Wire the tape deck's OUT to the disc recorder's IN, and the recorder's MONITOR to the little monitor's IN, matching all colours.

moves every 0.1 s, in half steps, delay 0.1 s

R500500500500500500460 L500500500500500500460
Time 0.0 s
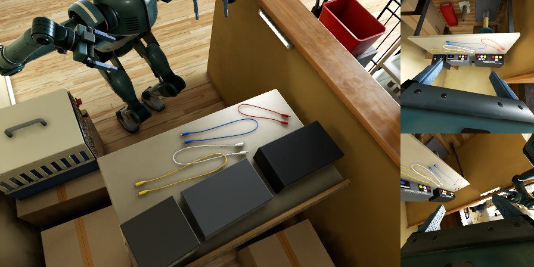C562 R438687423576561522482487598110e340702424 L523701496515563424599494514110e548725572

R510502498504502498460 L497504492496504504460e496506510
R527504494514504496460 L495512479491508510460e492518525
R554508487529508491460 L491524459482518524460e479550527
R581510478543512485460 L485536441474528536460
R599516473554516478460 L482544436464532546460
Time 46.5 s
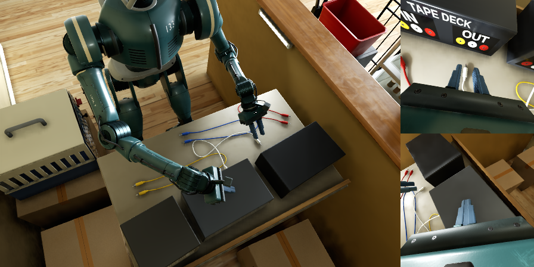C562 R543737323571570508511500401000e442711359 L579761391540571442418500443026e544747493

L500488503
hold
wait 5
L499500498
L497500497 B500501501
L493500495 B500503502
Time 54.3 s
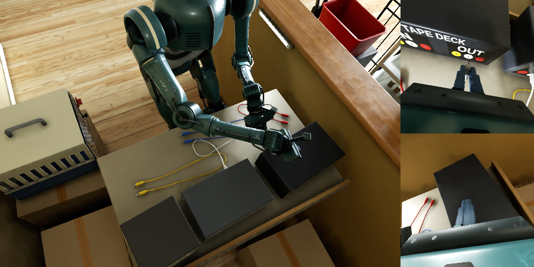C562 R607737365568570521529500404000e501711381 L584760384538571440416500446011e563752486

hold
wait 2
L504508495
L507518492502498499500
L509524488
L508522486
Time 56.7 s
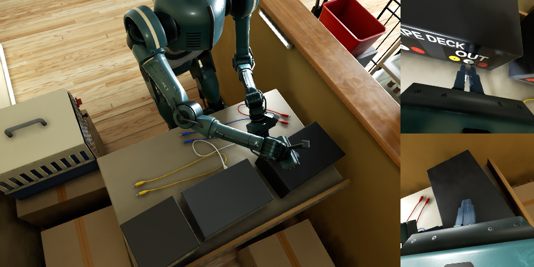C562 R606741358568570521529500404000e502710381 L588765379538571441416500446011e564750483

R500524496
R500532500
R501532502
R499526503
R499520503
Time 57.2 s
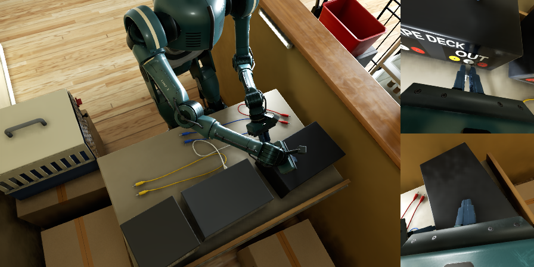C562 R606747358568570521529500404000e503711382 L588765379538571441416500446011e564750482

hold
R496522500500500504500
hold
hold
L504500495
L507500492497500499500
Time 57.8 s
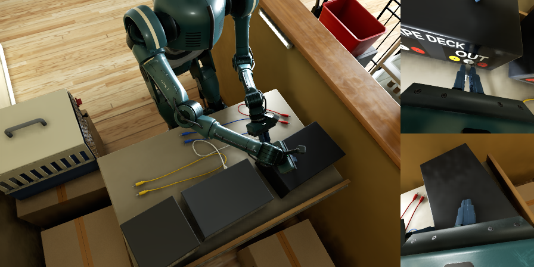C562 R606747358569569521529499404000e502712383 L588765379538571441416500446011e564750482

L508500489
L508500486496498497500
L508500486e510496492
L508500486
hold
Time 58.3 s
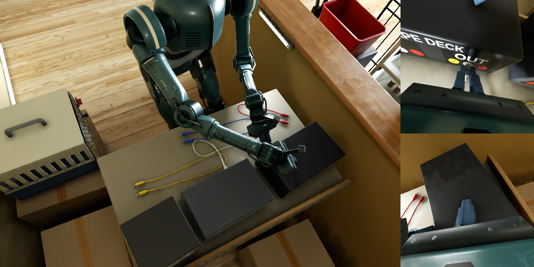C562 R606747358569569521529499404000e502712383 L589766377539570441417500445011e565750481

hold
hold
L507498492
L508498489
L508498486
L510498485
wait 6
L505498493497502499500
L502500499500502500500
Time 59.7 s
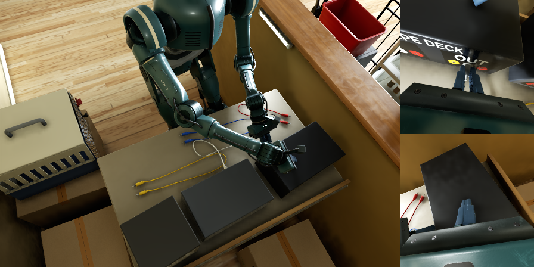C562 R606747358569569521529499404000e502712383 L589766377539571441417500445011e565750481

L500500500
L500500500500500500500
hold
hold
L500500500500500500511
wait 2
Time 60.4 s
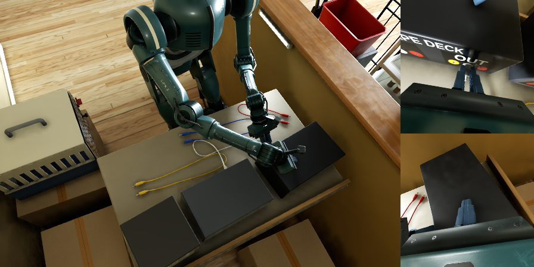C562 R606747358569569521529499404000e502712382 L589765377539571441416500445019e565750481

hold
R497516499 L499498503
R497510499 L497486506
R497496499 L493468508
R498480501 L493446508
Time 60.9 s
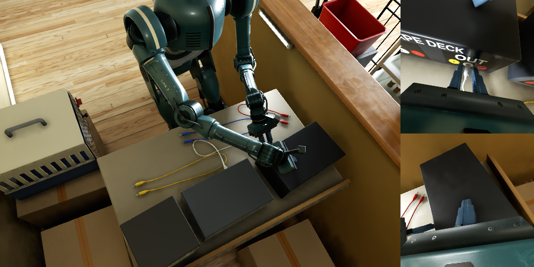C562 R606747358568570521529500404000e503711382 L588763378539571441416500445022e565750481

R500464500 L497438506
R502458499 L499444503
R502464499 L500464500
R502474499
R500484500
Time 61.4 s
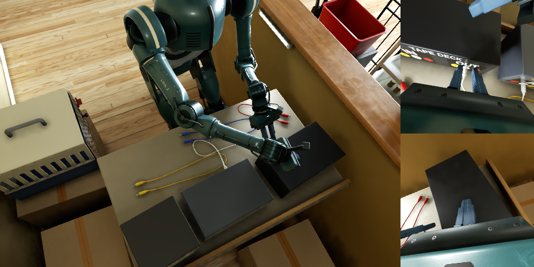C562 R606739358568571521529500404000e503708381 L587750379539571441416500445022e566748477

R500492500
hold
hold
hold
L509502513503496501504
L522506527504490500500
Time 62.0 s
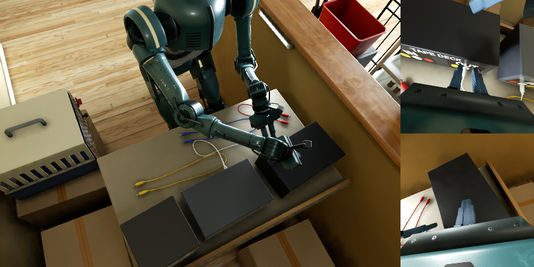C562 R606737358568571521529500404000e503708380 L587750379539571441416500445022e566748478

L538510548505480502500
L549514564508472502500
L559518577511462503500
L559520582508454502500
L558522585504448503500
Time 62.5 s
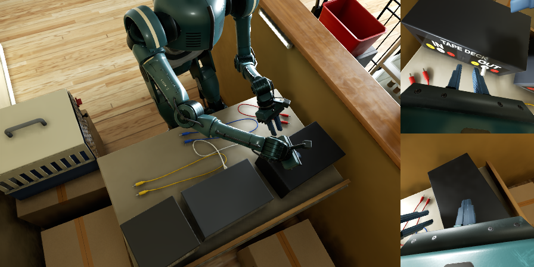C562 R606737358568571521529500404000e503708380 L599754395550576457432503427026e565751484

L554522582501446502500e493508524
L547520572498448501500
L539518563496452502500
L525514546496462502500
L513510527498474501500
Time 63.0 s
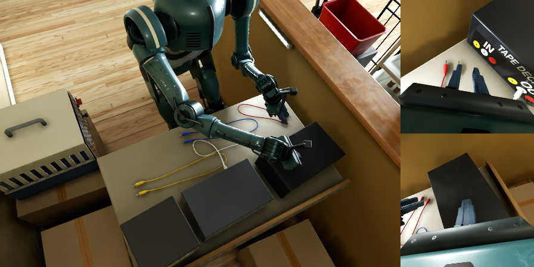C562 R606737358568571521529500404000e503708380 L612759414562577482472501404026e562753489

L504504511
hold
L500500500500500500500
hold
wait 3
L504514498
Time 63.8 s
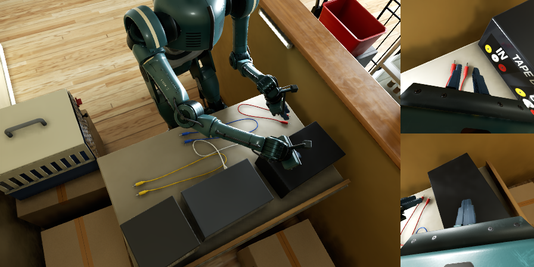C562 R606737358568571521529500404000e503708380 L613760417563577487479500402026e561753489

L507530496
L509546495
L507550496
L504544498500498500500
L502534499
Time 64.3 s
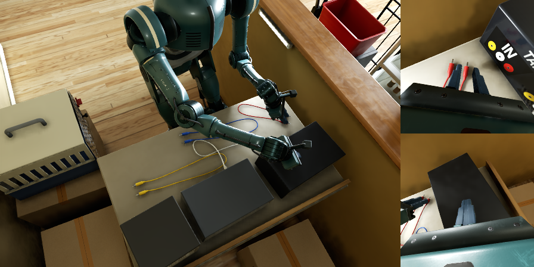C562 R606737358568571521529500404000e503708380 L614769416563577487480500402026e560753491

L500520500
L500512500
hold
hold
hold
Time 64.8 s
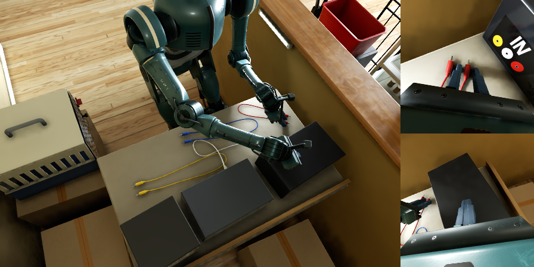C562 R606737358568571521529500404000e503708381 L614773416563577487480500402025e560753492

L500502500
L500502500500502500475
hold
L500500500500500500500
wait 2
L496490493496506497500
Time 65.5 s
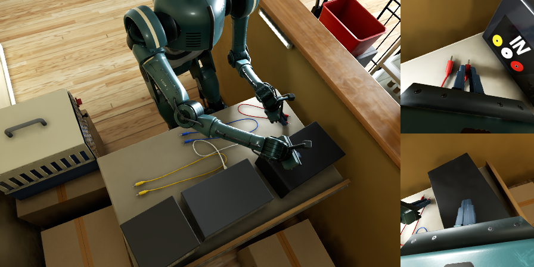C562 R606737358568571521529500404000e503708380 L614773416563576487480500402011e560754492

L489476483491514496500
L477456471483526494500e509502525
L467440461477536492500
L458434452477544495500
L449438446481548499500
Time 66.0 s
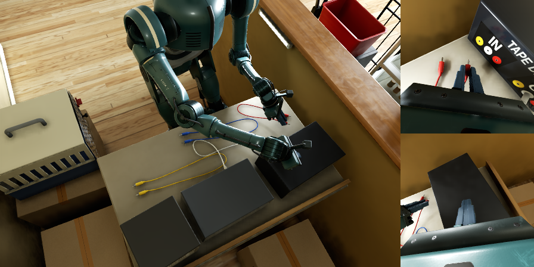C562 R606737358568571521529500404000e503708381 L609763409561570464459489409011e562754497

L442446441490550503500
L434458438500550504500
L423476435512546505500e524486448
L419492435521540500500
L423506435522530495500
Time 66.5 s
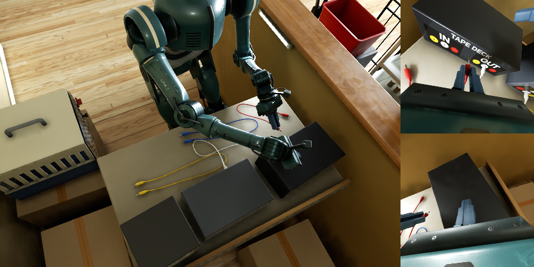C562 R606737358568571521529500404000e503708381 L591752393538571441425486435011e567751487

L430514436520522491500
L450516450513514491500
L470512466508510493500
L486508483
hold
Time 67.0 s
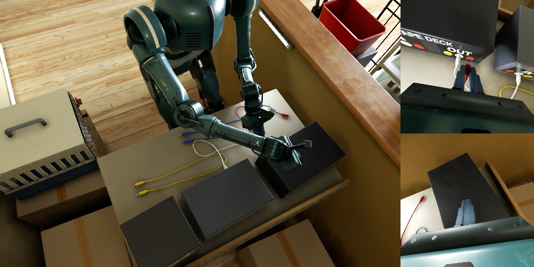C562 R606737358568571521529500404000e503708381 L578755380534577446415500447011e564748476

hold
hold
hold
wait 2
L502512499
L504524495500498500500
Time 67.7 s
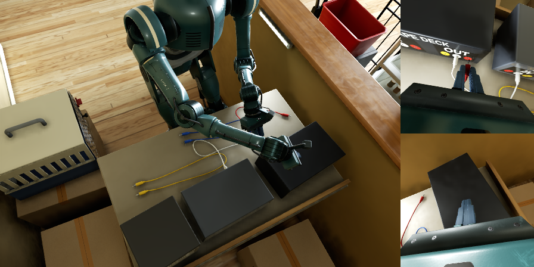C562 R606737358568571521529500404000e503708381 L578756379534577446415500447011e564748476

L505538493
L505542488500498500500
L507538487
L508524489
L508512489
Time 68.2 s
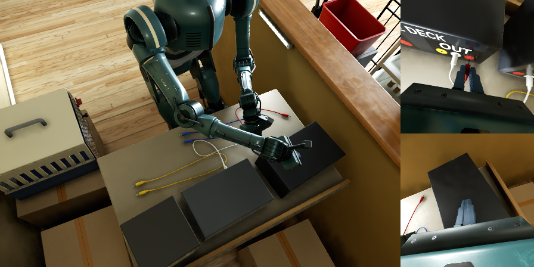C562 R606737358568571521529500404000e503708381 L579765376535577446416500445011e564748477

L509504488
L507500487
L507500492
hold
hold
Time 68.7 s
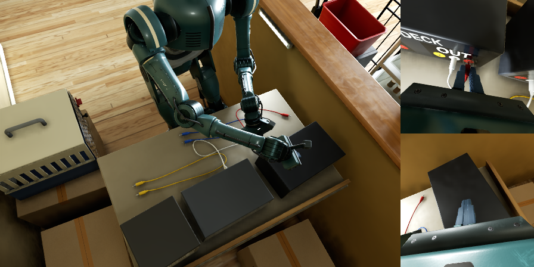C562 R606737358568571521529500404000e503708381 L581766374534577446416500446011e564747475

hold
R498502488500508500500
R494506473500518500500
R489510451500532500500
R483514436500544500500
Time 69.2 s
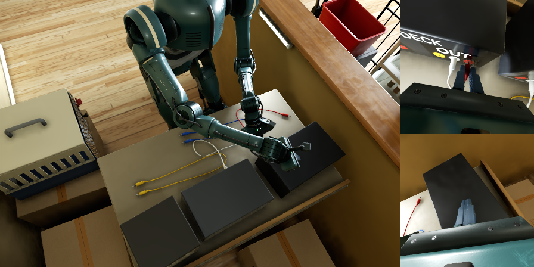C562 R605738352570571512517500401000e500709380 L581766374534577446416500446011e564747475

R482516430500550500500
R481516433500548500500
R485512449500538500500
R489512467500526500500
R497516486500514500500
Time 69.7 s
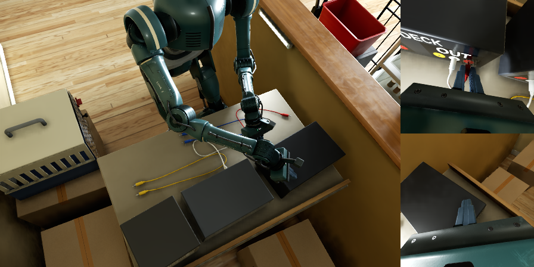C562 R601742338569571486480500402000e496713378 L581766374534577446416500446011e564747475

R498524496
R501530502
R499532503
R499526503
R498520501
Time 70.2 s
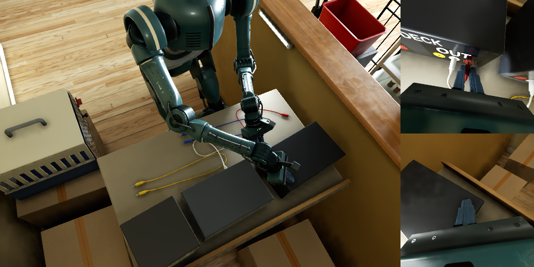C562 R600747337570570484478500402000e496715380 L581766374534577446416500446011e564747475

R498522501
hold
hold
L504500495
L507498492499498498500
L509498488
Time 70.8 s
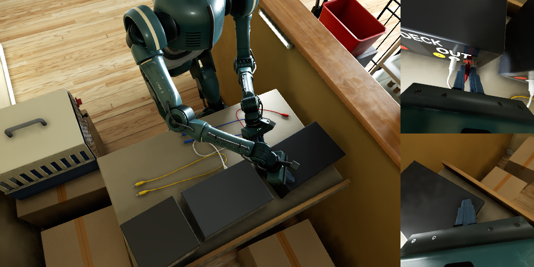C562 R601747338570569484478500402000e495715380 L581766374534577446416500446011e564747475

L510498485498500496500
L512498484496500497500
L512498484
L509498488
hold
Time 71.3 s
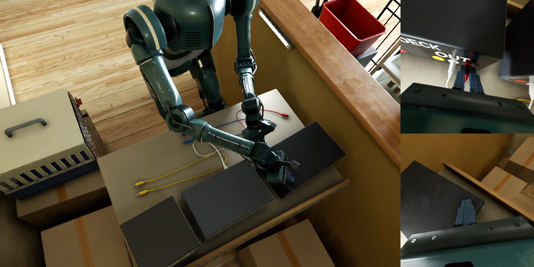C562 R601747338570569484478500402000e495715380 L582766373535577446416500445011e565747473

hold
L509498488
L510498485
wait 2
L506498494
L501498502500500500500
L499498503
hold
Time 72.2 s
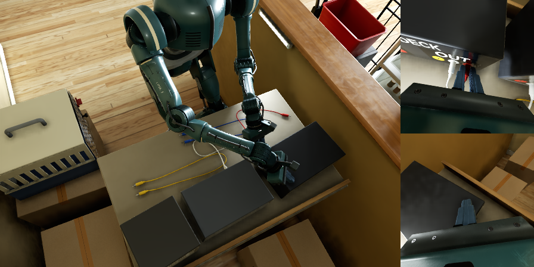C562 R601747337570569484478500402000e495715380 L582766373534577447416500446011e565747473

hold
L499500503500498500511
hold
L498500501500500500500
hold
R496518500 L500496500
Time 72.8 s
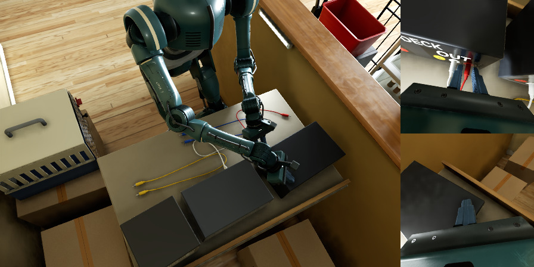C562 R601747338570569484478500402000e495715380 L581765373535577447416500445022e564747474

R496510500 L498488505
R497498499 L495470507
R501482497 L493450508e509494491
R502464499 L494440506
R503456501e499480487 L498446505
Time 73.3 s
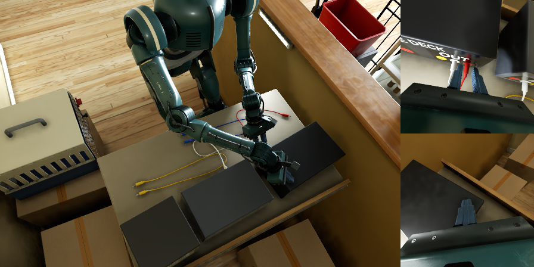C562 R600745337569571484478500403000e496714379 L580757375535577447416500445022e566746472

R502464499 L499466503
R502472499 L500484500
R500482500
hold
hold
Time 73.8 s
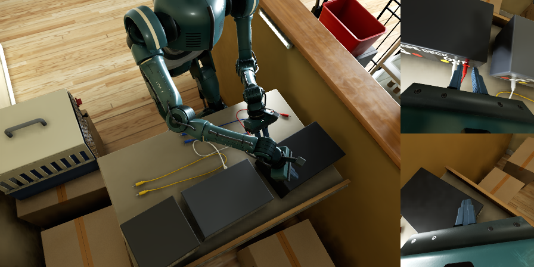C562 R601737337569571485478500402000e496711377 L580751375535577447416500445022e566745470

hold
R486494496499502498500 L509504511499498498504
R468484492498504496500 L521506525498494496500
R444472485498506492500 L538510548498486496500
R424462482499510489500 L552512565499476498500
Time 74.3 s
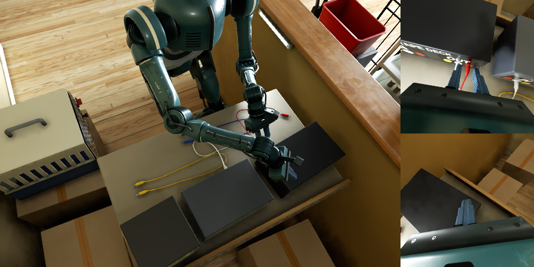C562 R596735336570569482476500403000e489713375 L583752379538576447418501443026e567747475

R411456480498512488500 L559514577499466498500
R405454481495512487500 L561516585500458500500
R403452481495514487500 L560516588500456500500
R400452480496516489500 L561516590501454502500
R401452482496516489500 L559516591501452502500e497508540
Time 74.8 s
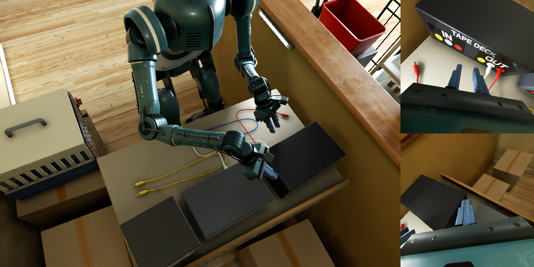C562 R572723331575560472465500406000e464719371 L598756400553576462441500419026e566752487

R401452482496516489500 L557516592501452502500e499506539
R401452482495516487500 L554514586502456499500
R399452483493516488500 L550514582502458499500
R400452484494516489500 L536510562500468500500
R402450483494518489500 L525508541500478500500
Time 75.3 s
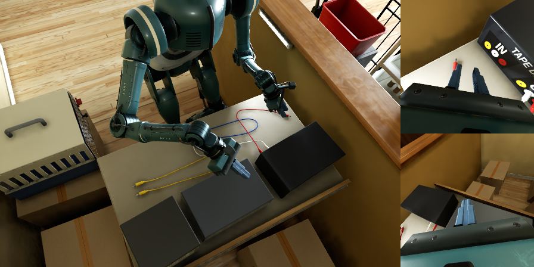C562 R546710327575550458451500413000e440718374 L613759423563576486478500402026e565753496

R404454484493518492500 L511504519
R412458485493516492500
R432466489496514493500
R455478493498510496500
R479490495 L502500499
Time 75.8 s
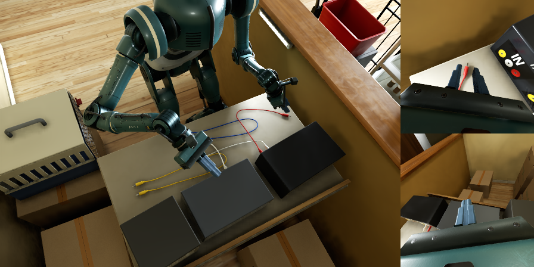C562 R524699324572543445439500421000e423713378 L614760427564576490484500401026e565753497

hold
hold
hold
hold
R500500500499500498500 L504514498
L507530496500504500500
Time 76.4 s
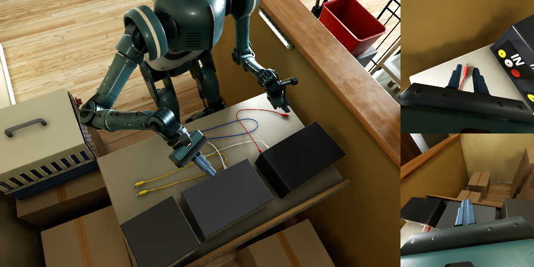C562 R522698323571543444438500421000e422712378 L615760426564576490484500401026e565753497

L508546498501506502500
L508550498
L505544497500502500500
L502532499
L500522500
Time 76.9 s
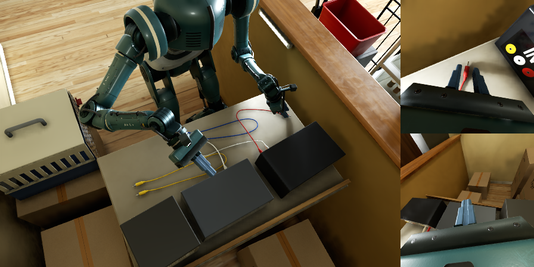C562 R522698323572542444438500421000e422712378 L617771426563577489481501402026e564754501

L500512500
L500506500
hold
hold
L500504500
L500502500501502502474
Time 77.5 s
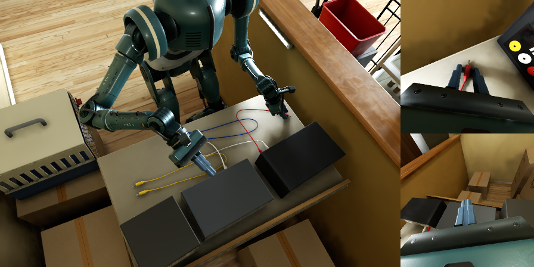C562 R522698323572542444438500421000e422712378 L617773426564576488481500402026e563754502

hold
hold
hold
L500500500500500500500
L492490493493502499500
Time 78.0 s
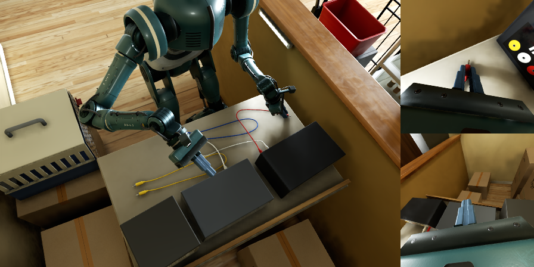C562 R522698323572542444438500421000e422712378 L617773426563577487480500402011e563754502

L482478485483506498500e499502514
R500500500 L466458471471512498500
L453442460461518499500
L441432450454524503500
L438434450455528506500
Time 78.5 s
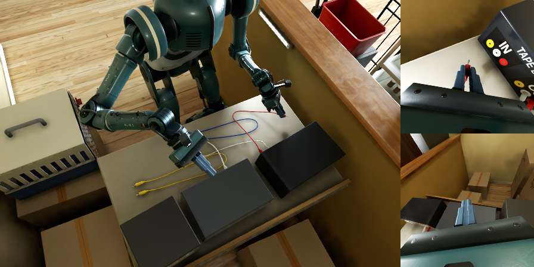C562 R522698323572542444438500421000e422713378 L607761417560569459468473409011e560755507

L435442449457534510500
L434450450461536512500e509498529
L429464450466540517500
L429478450473542522500
L434492447488542527500
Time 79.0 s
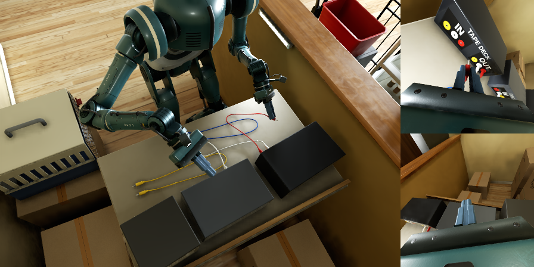C562 R522698323572542444438500421000e422713378 L589750404531555423448442437011e562754513

L442502445503540530500
L451508445519538531500
L459502447529534527500
L461488453537532518500
L457474460541532507500
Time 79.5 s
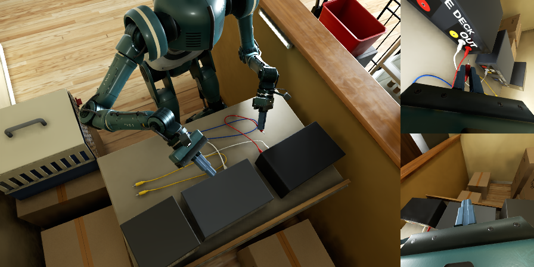C562 R522699323571542444438500421000e422713378 L576749390491571430445438444011e575750492

L450460463539528492500
L443456463536522478500
L439468460525514463500
L439488456513508454500
L442516452502506449500
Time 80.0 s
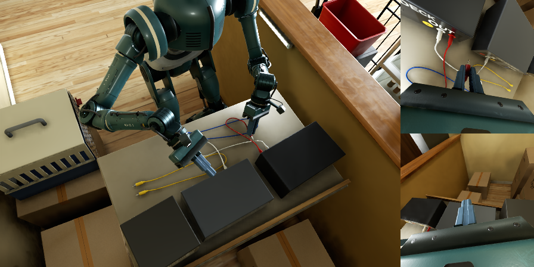C562 R522699323571542444438500421000e422713378 L561742379500589454425470442011e577737464

L445536450494508448500
L449552448490510453500e476488472
L454556450488510461500
L466548459489508472500
L475532471491508484500
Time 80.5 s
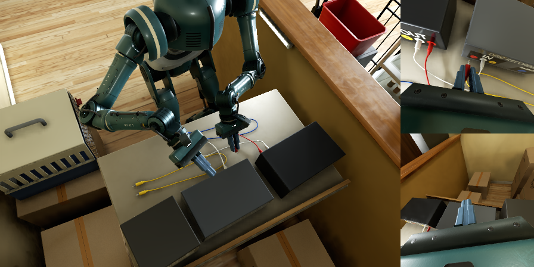C562 R522699323571542444438500421000e422713378 L549753367531579447414499448011e570734456

L487514484496504493500
hold
L500502500
hold
hold
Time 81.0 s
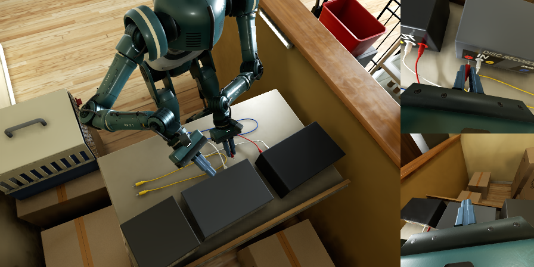C562 R522699323572542444438500421000e422713378 L547755365532577445413500450011e569734456

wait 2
L503510496
L504524491
L506536485498500501500
L507542484
L506536485
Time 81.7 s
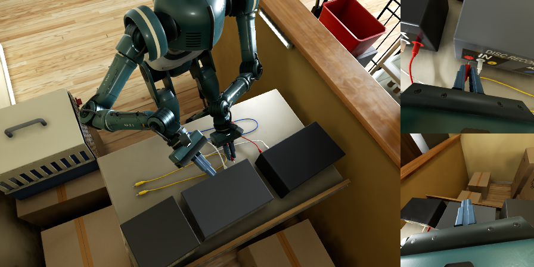C562 R522699323571542444438500421000e422713378 L548762362532577445414500450011e568735456

L505524488
L507512487
L508504486
L507500487
L507500492
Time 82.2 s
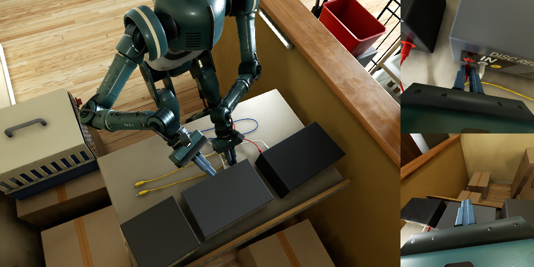C562 R522698323572542444438500421000e422713378 L550766359532577445413500450011e567734455

L504500495
hold
hold
R512514500502492504500
R527530503503482510500
R549552505504468516500
